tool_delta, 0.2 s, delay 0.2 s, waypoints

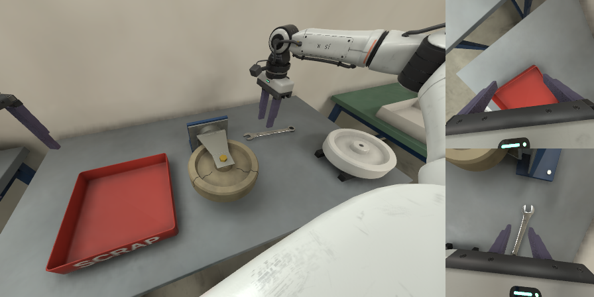R 164 360 506, 0 100 -1, -36 1 93, 48. L -435 278 217, 0 100 0, 13 0 99, 128. Base. Head -29 46. Camera 451, 0 71 70, 100 0 0

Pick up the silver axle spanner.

R469514530499500514500 L500499501501500500500 B500500500
